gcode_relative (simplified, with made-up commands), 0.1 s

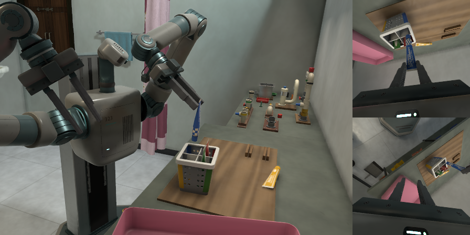R 428 -343 268, 32 38 -87, 29 84 47, 42. L 506 4 270, 76 18 -63, -21 98 2, 34. Base. Camera 980 -692 486, -59 75 -30, 77 63 4

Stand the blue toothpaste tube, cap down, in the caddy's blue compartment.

T2 G91 G1 X-0.2 Y-2.4 Z-2.3 A0.1 B-0.7 C0.2 S30.3
